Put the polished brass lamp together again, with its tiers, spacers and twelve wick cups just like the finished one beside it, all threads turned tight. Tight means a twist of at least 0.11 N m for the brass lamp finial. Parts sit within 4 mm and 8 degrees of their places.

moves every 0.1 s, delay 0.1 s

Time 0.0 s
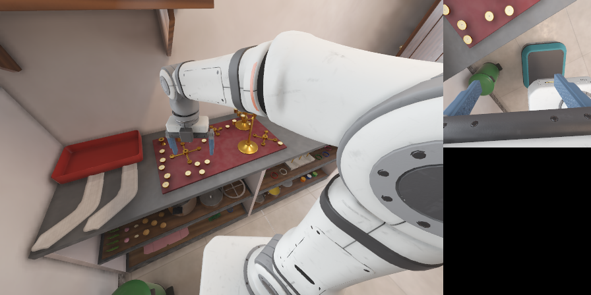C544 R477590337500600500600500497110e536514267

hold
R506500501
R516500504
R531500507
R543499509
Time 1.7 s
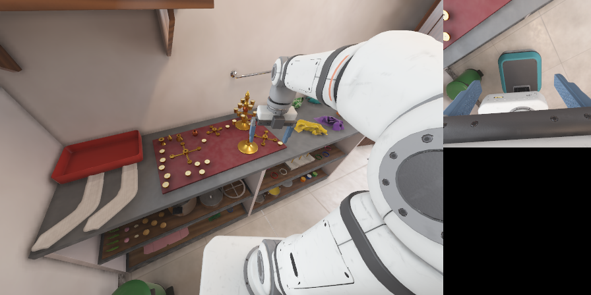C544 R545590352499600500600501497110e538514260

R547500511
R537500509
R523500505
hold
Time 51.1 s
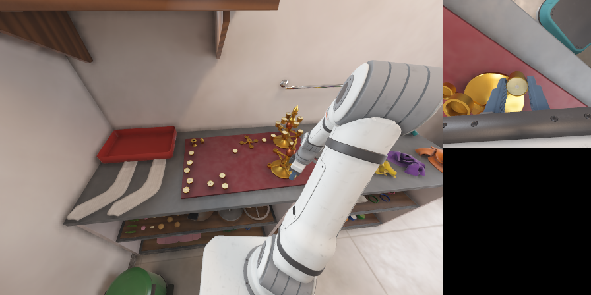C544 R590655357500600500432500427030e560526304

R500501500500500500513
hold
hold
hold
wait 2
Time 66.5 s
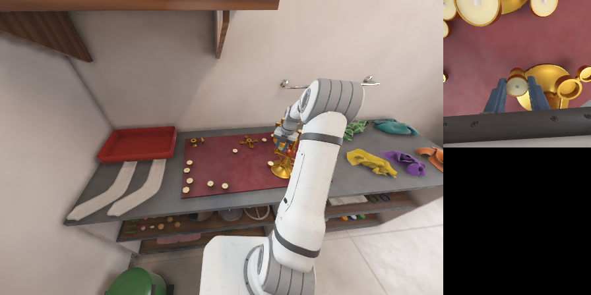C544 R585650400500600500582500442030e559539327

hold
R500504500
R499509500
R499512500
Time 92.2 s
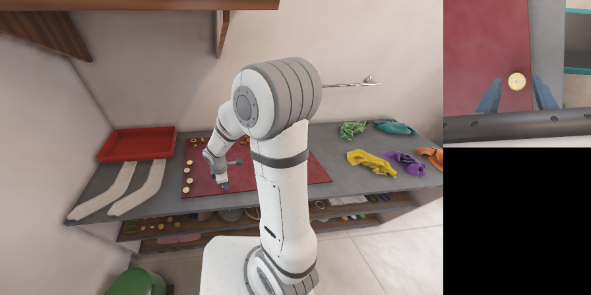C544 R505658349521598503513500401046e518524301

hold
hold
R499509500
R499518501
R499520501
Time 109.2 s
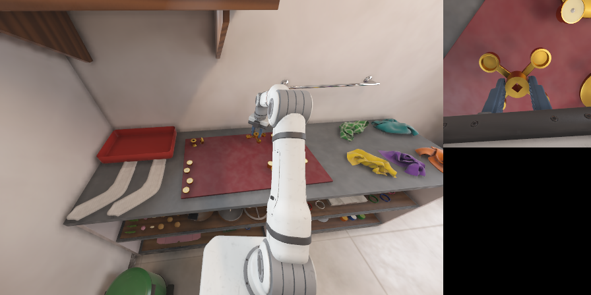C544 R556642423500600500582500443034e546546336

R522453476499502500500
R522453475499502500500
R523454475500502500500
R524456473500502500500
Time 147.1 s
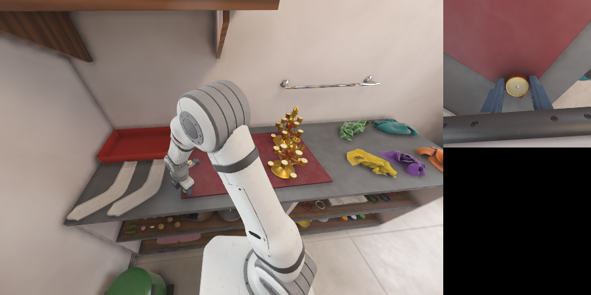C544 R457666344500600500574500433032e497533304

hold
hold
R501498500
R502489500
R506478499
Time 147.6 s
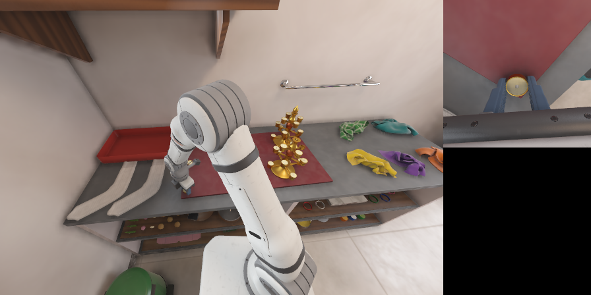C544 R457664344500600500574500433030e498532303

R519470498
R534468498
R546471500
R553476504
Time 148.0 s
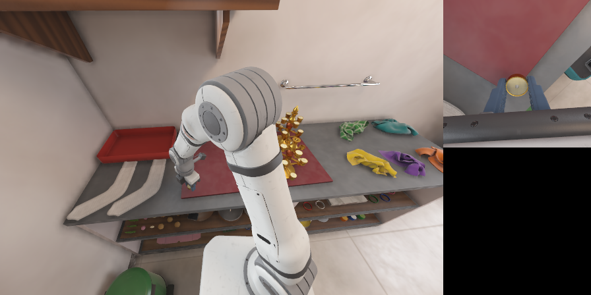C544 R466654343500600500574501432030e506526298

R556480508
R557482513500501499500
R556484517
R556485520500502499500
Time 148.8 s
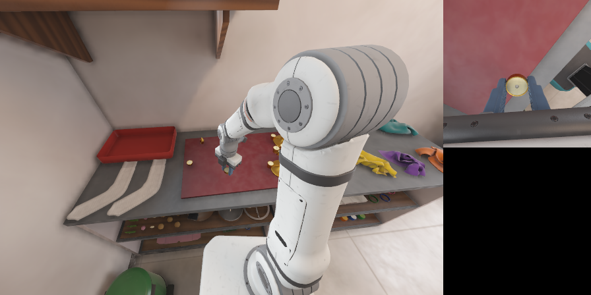C544 R510640356500600500572500430030e529518290

R550483532500503499500
R550483533500503499500
R550484534500503500500
R549484533501503500500
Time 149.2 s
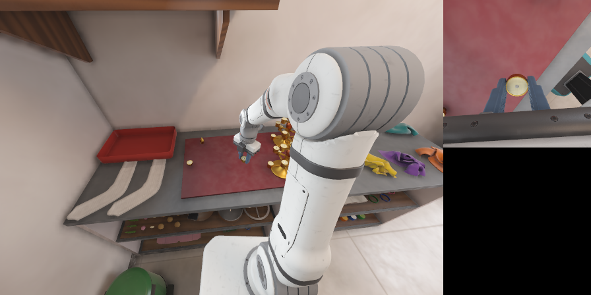C544 R530633368500600499569500427030e535519293

R549484533501503499500
R549484533500503499500
R550484533
R550484532500502500500
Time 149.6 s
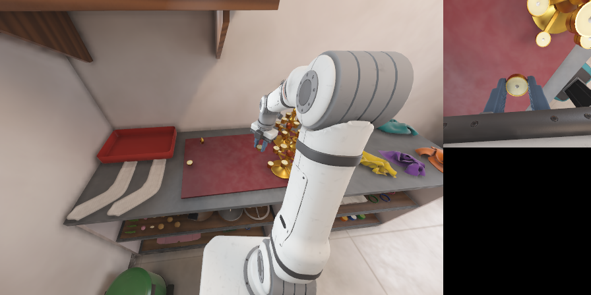C544 R549627381499600500566500424030e541521300

R551484529501502499500
R552484527501502499500
R553484523
R554484517
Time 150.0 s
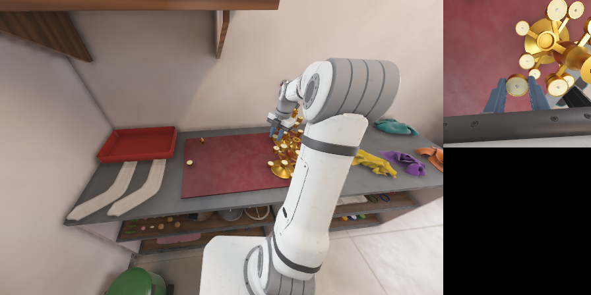C544 R570620393500600500564500423030e548525308

R554486505500498500500
R552490492500496500500
R545496475500494499500
R535502464500493499500
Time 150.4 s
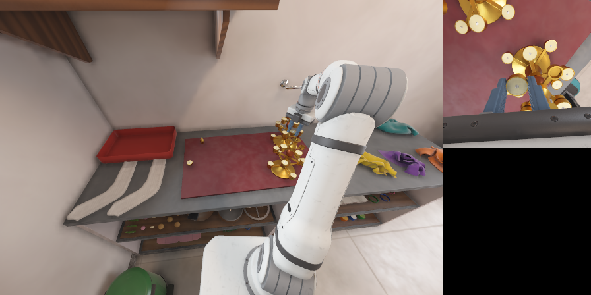C544 R591615393499600500566501425030e557528312

R522508465500494499500
R512511474500496500500
R504509487
R501504495499499500500
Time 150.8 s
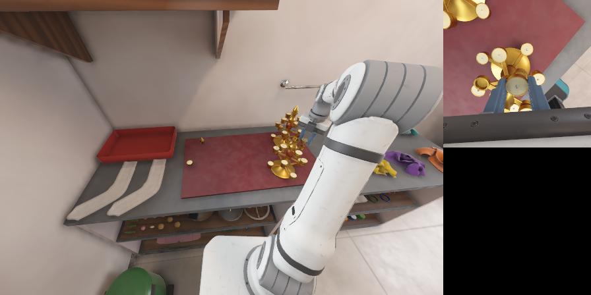C544 R600619380500600500572500430030e559525304

hold
hold
hold
R499504500
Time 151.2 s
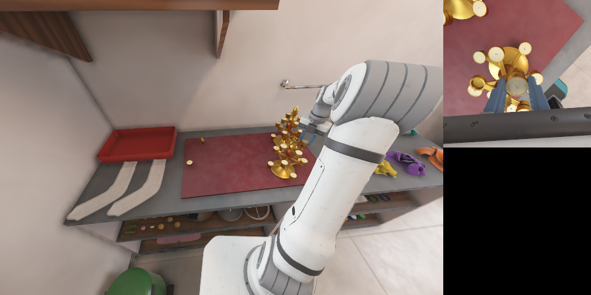C544 R600619380500600499572500431030e559525305

R499509500
R499511500
R500509500
R500506500
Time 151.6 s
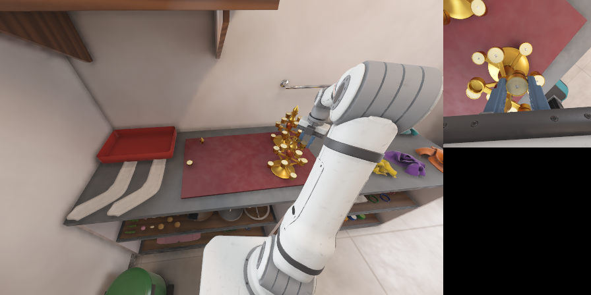C544 R599622380500600500572500431030e560526305

R500503500
hold
hold
R500500500501500500513
hold
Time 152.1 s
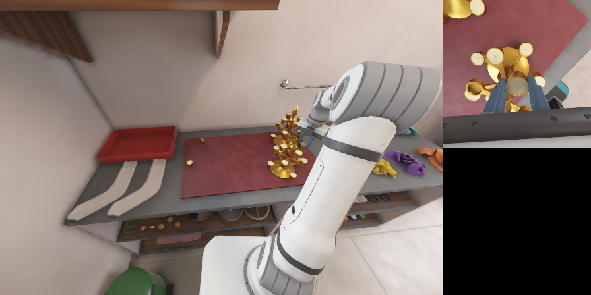C544 R599624380500600500572500431030e560526306

R500500499500500500500
hold
R500499500
R500490500
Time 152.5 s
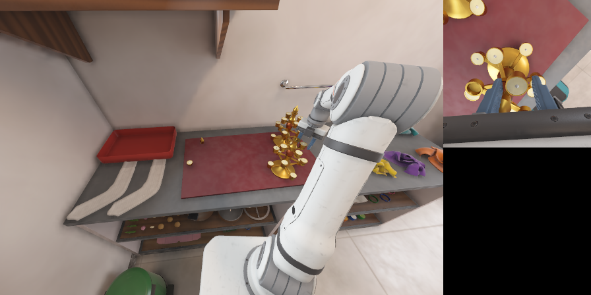C544 R599624380500600500572500431043e560526306

R498481502
R493476510500499500500
R486478519500497500503
R475484530500496500500
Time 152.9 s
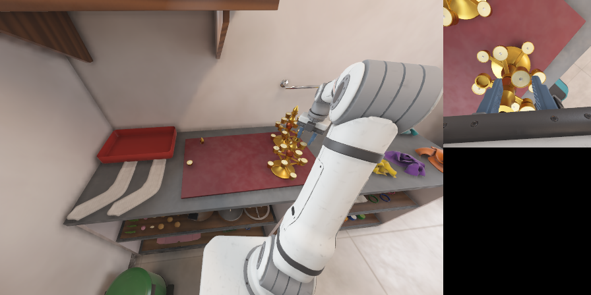C544 R598617383500600500573500431043e559525305

R465491535500495500500
R456498535499495501500
R451504530499496501500
R448508521499497501500
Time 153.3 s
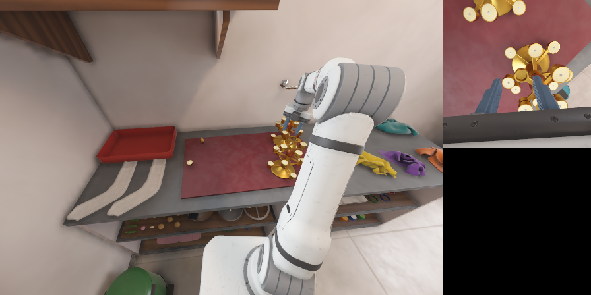C544 R583614396500600499577500436046e555528311

R445511513500497501500
R444513505499497501500
R444515500499498501500
R445515496499499502500
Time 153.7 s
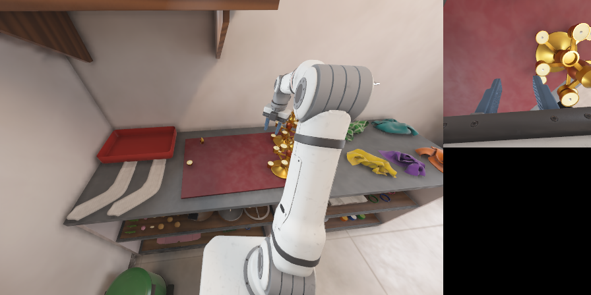C544 R561618401499600497580499440046e548529316

R445516492
R446516490499500501500
R446517489499499501500
R446517488499499501500
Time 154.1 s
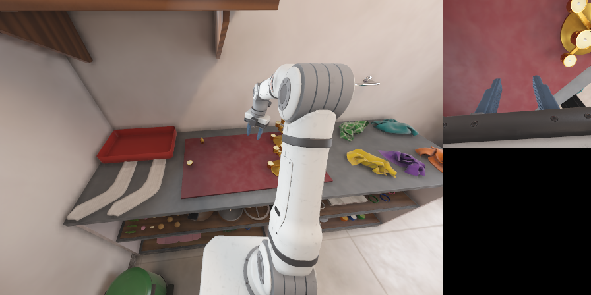C544 R537626397498600496580499440046e538529315

R447517487
R446517487499500501500
R447518487
R447519488499499501500
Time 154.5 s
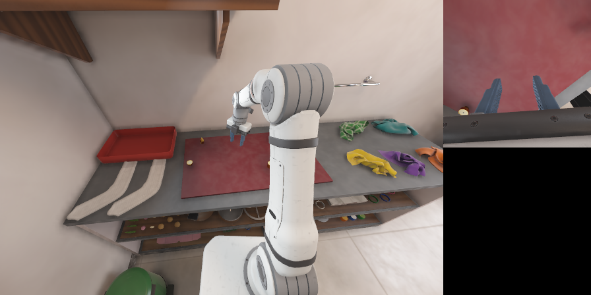C544 R515633393497600495580499441046e530529315

R447519488500498501500
R446519490
R447519491501498500500
R447519493501498500500
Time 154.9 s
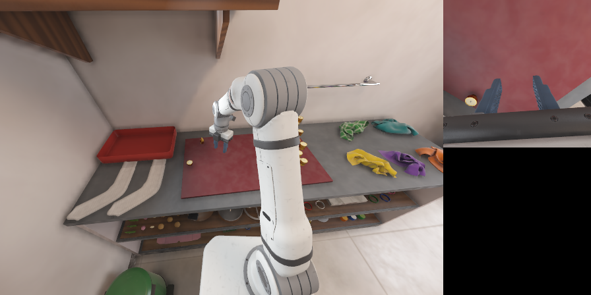C544 R496640389497600495582500442046e523531316

R447520494501497500500
R446520496501497500500
R447521497502497499500
R448522499503497499500
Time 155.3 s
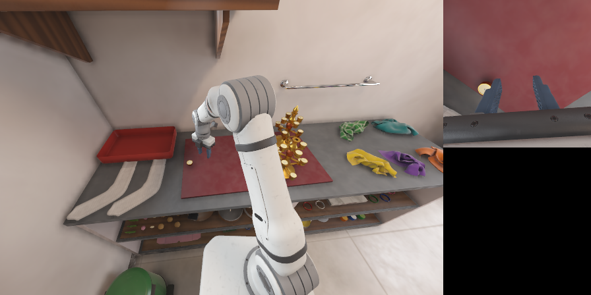C544 R472649387498600497584500446046e508538320

R451523501503496499500
R461521501502497499500
R474518501501498499500
R487510501501499500500
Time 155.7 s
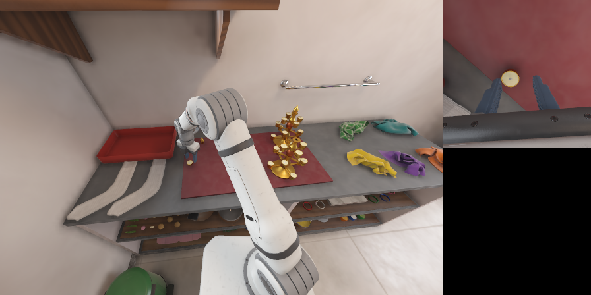C544 R457657387501600499586499449046e498545324

hold
hold
hold
hold
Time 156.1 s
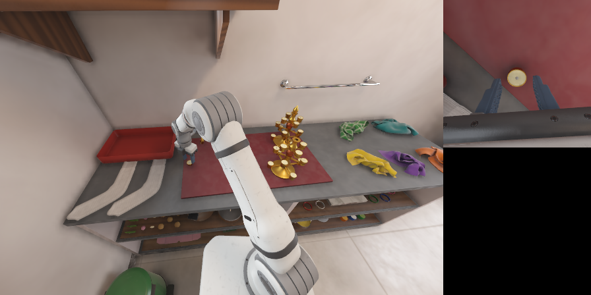C544 R455658387500600500586500450046e497546324

R500510500
R500518499
R500520499
R500514500
hold
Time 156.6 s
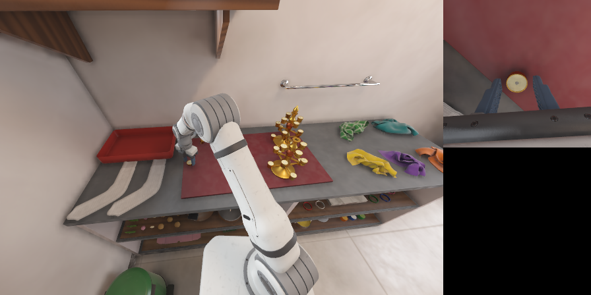C544 R455664387500600500586500450046e496548326

R500502500
hold
R500500499500500500460
R500500500500500500460
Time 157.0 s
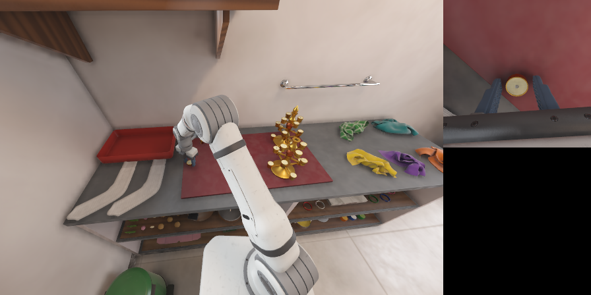C544 R455666387500600500586500450046e495549326

R500500500500500500460
R500500500500500500462
hold
hold
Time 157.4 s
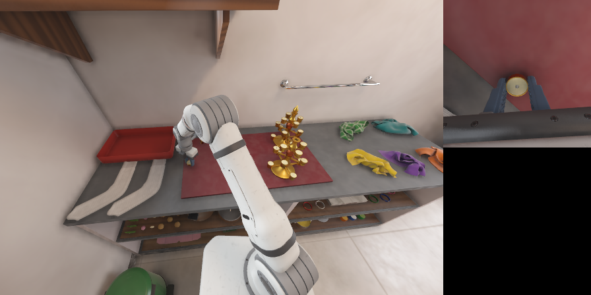C544 R455666387500600500586500450030e495549326

R503496500
R507489500
R518482500
R533479500500499500500
R547478501
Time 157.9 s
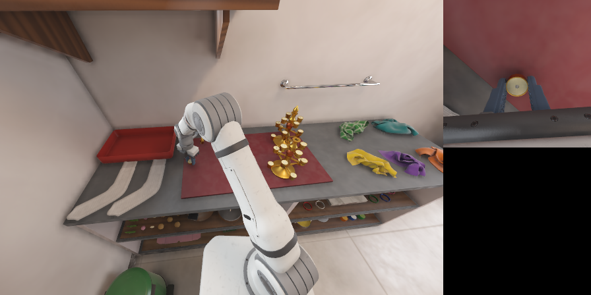C544 R460661387500600500586500450030e500544324

R555478502
R557478503
R557478503
R557478504
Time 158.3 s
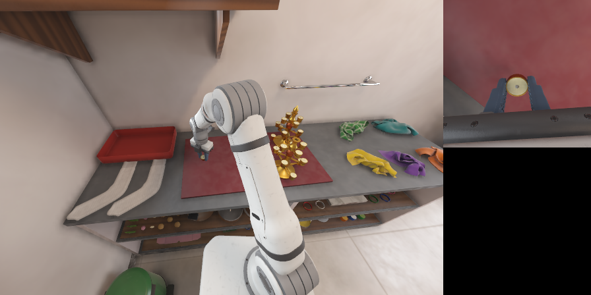C544 R478653388500600500587500450030e510538321

R557477504
R557477505
R556476506500499500500
R555475507500498500500
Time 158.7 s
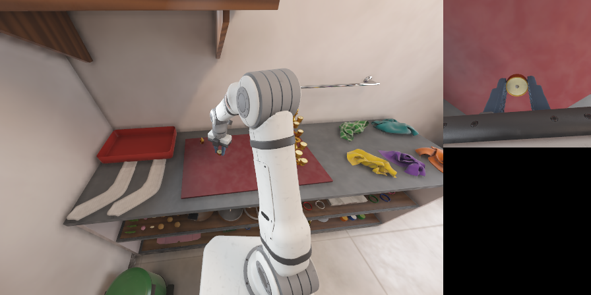C544 R501644389500600500587500451030e522531317

R555475507
R555475507500498499500
R555475507500498499500
R556476506500498499500
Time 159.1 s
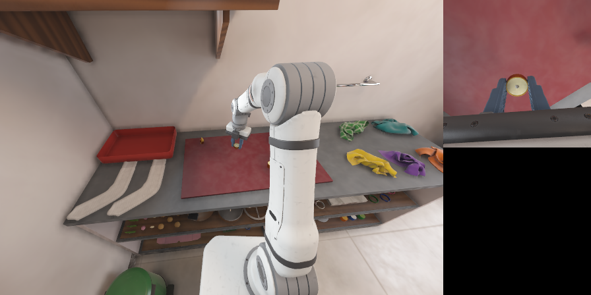C544 R526633392499600500588500453030e535527312

R556477505500498499500
R557478504500497500500
R557480503500496500500
R558482501500496499500
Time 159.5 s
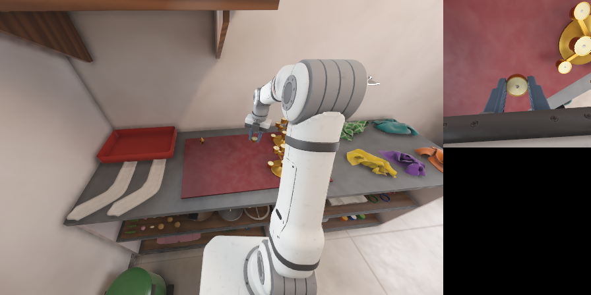C544 R546625394500600500590500456030e541526311

R559484499500496499500
R558487496500496499500
R558491494500496500500
R550497493500496500500
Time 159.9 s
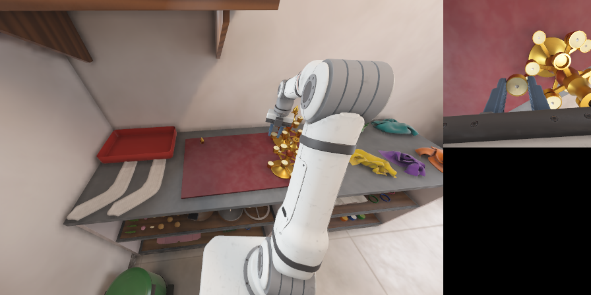C544 R569619394500600500592500461030e549526309

R537503495500497500500
R522505497500498499500
R509503499
hold
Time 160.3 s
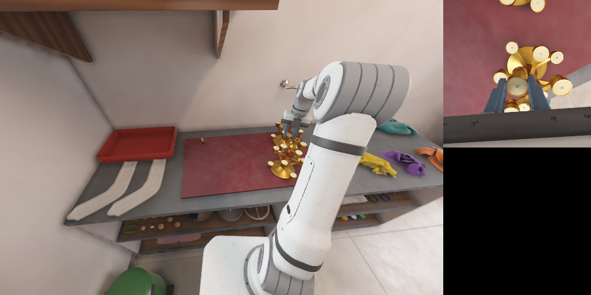C544 R586619391500600500594500465030e555527310

hold
hold
hold
R500505500
R500510500
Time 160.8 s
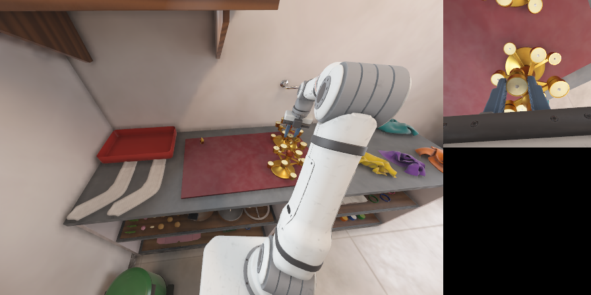C544 R586619391500600500594500465030e555527310

R500512500
R500509500
R500506500
R500505500
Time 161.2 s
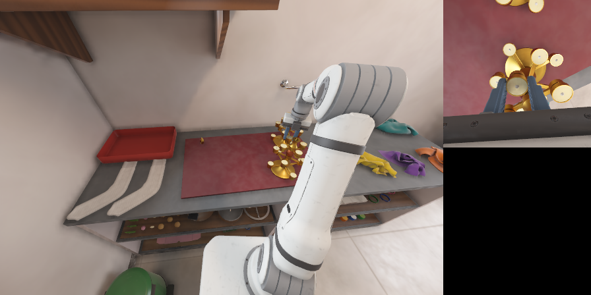C544 R586623392500600500594500465030e556528312

hold
hold
R500502500500500500513
hold
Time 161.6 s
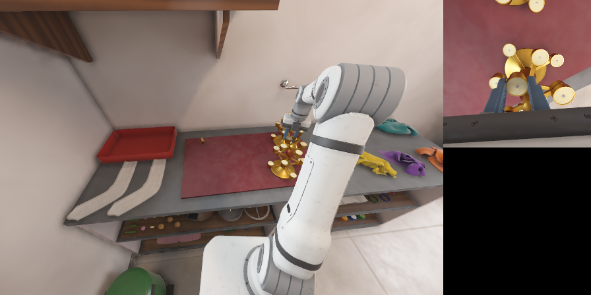C544 R586624391500600500594500465030e556528312

hold
hold
R500498500
R500492500500499500500
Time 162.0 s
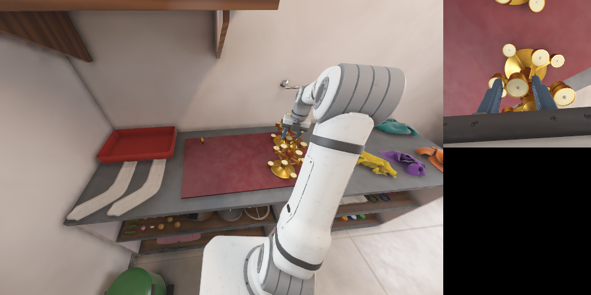C544 R586624391500600500594500465043e556528312

R499483500500498500500
R493476502500494500500
R484476505499489500500
R472482510499484500500
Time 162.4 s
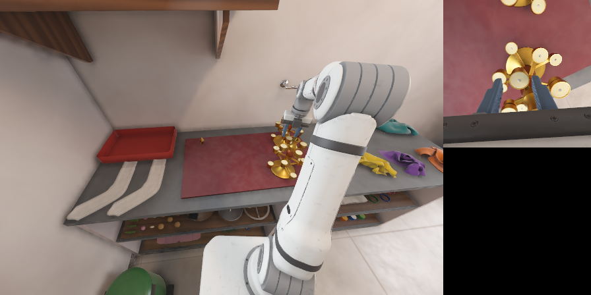C544 R583616392500600500596500473043e554527310

R463490513498481500500
R455498516499480501500
R451504518499481501500
R449510519499481500500
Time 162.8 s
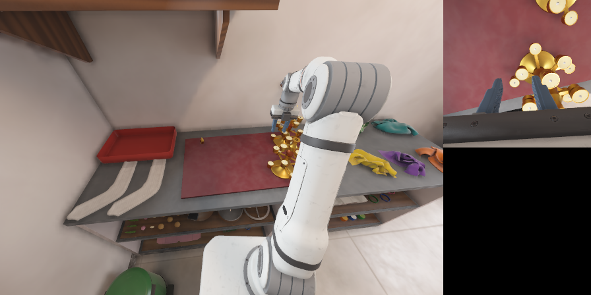C544 R566615398500600498600500499043e548528313

R448513519499480500500
R449517519500480500500
R450519519501481501500
R451522520501481501500
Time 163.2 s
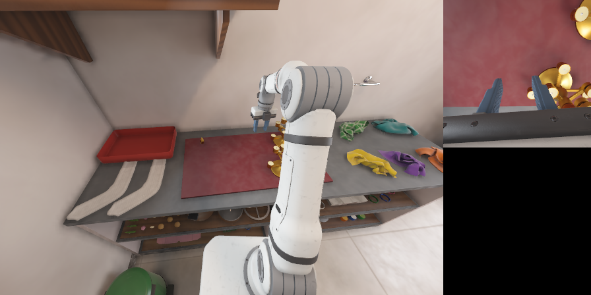C544 R546621406501600498597500526043e541532320

R451524520501480501500
R452525520501480500500
R453525519501481501500
R453525519501481501500
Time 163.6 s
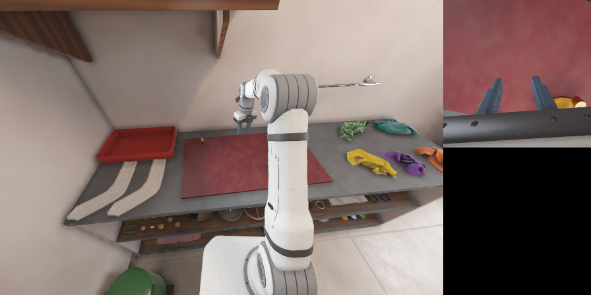C544 R527631414501600499586500551043e533538329

R453525519502480501500
R452524519502480501500
R451523518501480501500
R451523519501481501500
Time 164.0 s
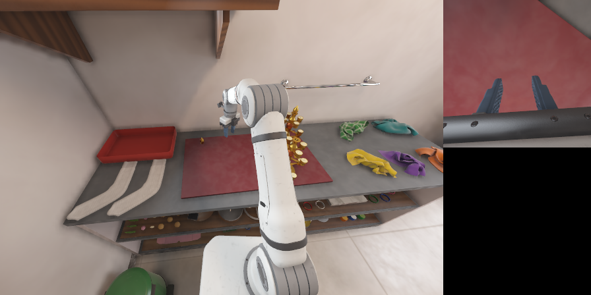C544 R507640422500600500569500573043e523548337

R449521518501481501500
R449518517500481501500
R448516516500480501500
R449515516500480500500
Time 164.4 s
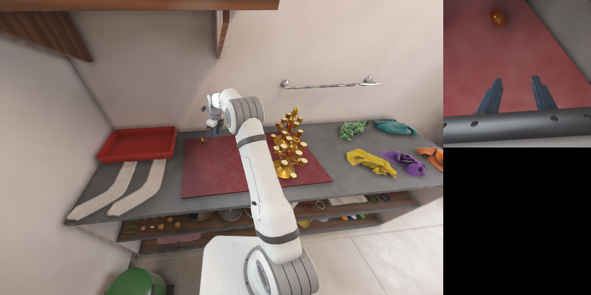C544 R490647428499600500550500587043e516557343

R450513515500481500500
R459512512500483499500
R470512508500486500500
R484508504501490500500
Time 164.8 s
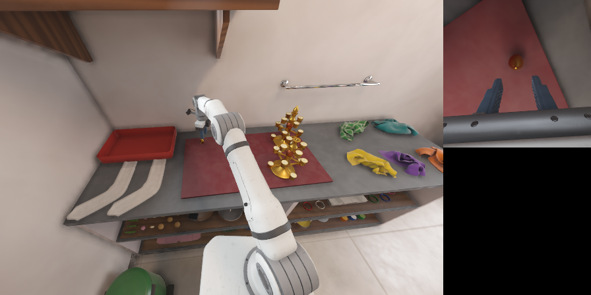C544 R470654434500600499524501597043e503576349

R493503502
hold
hold
hold
hold
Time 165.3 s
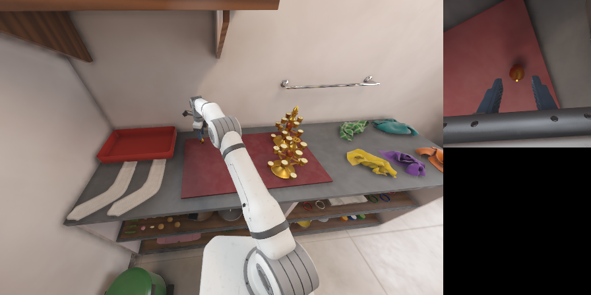C544 R469654435500600500520500598043e502578350

hold
R501499500
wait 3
R499510500
R499521500
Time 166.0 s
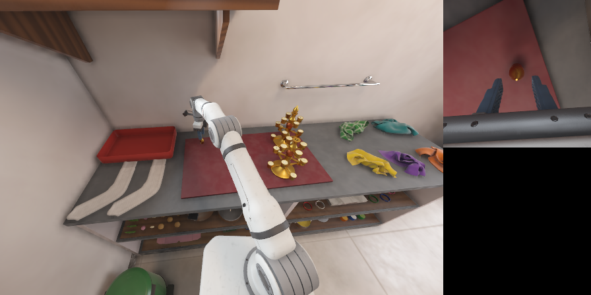C544 R469654435500600500520500598043e502577350

R499527499
R500524499
R500518499
R500512500
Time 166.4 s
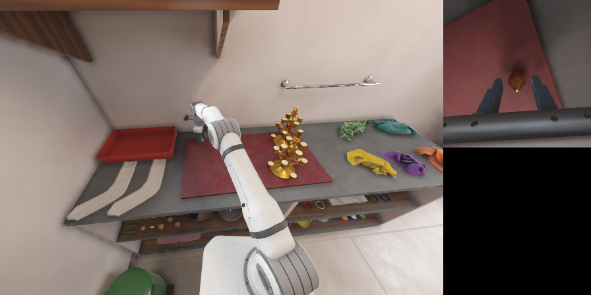C544 R468664435500600500520500598043e502582351

R500506501
hold
hold
R500499499500500500460
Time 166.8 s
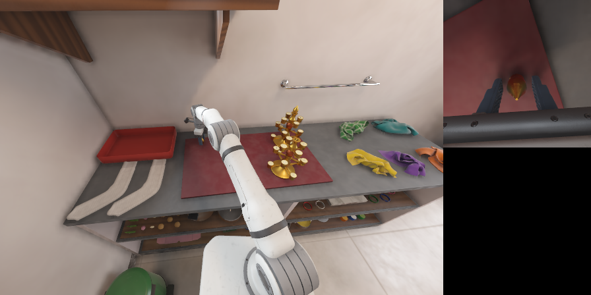C544 R468667435500600500520500598043e502583351

R500499499500500500460
R500500500500500500460
R500500500500500500465
hold
